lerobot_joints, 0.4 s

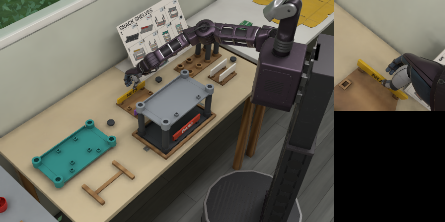R joints 85 9 -119 52 -116 43 -93, 680 -41 72, 5 16 -99, 96 -30 0, 22, tips 12 22 104, 18 57 105, 3 57 105, -10 57 102, -23 59 92. Torso joints 685. Base. Camera 29 1295 1405, 23 -66 -71, -94 -34 1
{"j1.pos": 84.9, "j2.pos": 9.2, "j3.pos": -118.6, "j4.pos": 52.5, "j5.pos": -116.1, "j6.pos": 43.0, "j7.pos": -93.0, "grip.pos": 27, "thumb_x.pos": 12.3, "thumb_y.pos": 22.4, "thumb_z.pos": 104.5, "index_x.pos": 17.6, "index_y.pos": 56.7, "index_z.pos": 105.1, "middle_x.pos": 3.4, "middle_y.pos": 56.9, "middle_z.pos": 105.1, "ring_x.pos": -10.0, "ring_y.pos": 57.4, "ring_z.pos": 102.0, "little_x.pos": -22.8, "little_y.pos": 58.9, "little_z.pos": 91.7, "t1.pos": 685.2, "forward.pos": 0.0, "left.pos": 0.0, "turn_left.pos": 0.0}

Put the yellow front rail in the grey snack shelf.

{"j1.pos": 84.8, "j2.pos": 9.2, "j3.pos": -118.8, "j4.pos": 52.7, "j5.pos": -116.5, "j6.pos": 42.9, "j7.pos": -92.5, "grip.pos": 27, "thumb_x.pos": 12.4, "thumb_y.pos": 21.7, "thumb_z.pos": 105.0, "index_x.pos": 17.6, "index_y.pos": 56.7, "index_z.pos": 105.1, "middle_x.pos": 3.4, "middle_y.pos": 56.2, "middle_z.pos": 105.4, "ring_x.pos": -10.1, "ring_y.pos": 57.4, "ring_z.pos": 102.0, "little_x.pos": -22.8, "little_y.pos": 59.3, "little_z.pos": 91.7, "t1.pos": 685.2, "forward.pos": 0.0, "left.pos": 0.0, "turn_left.pos": 0.0}
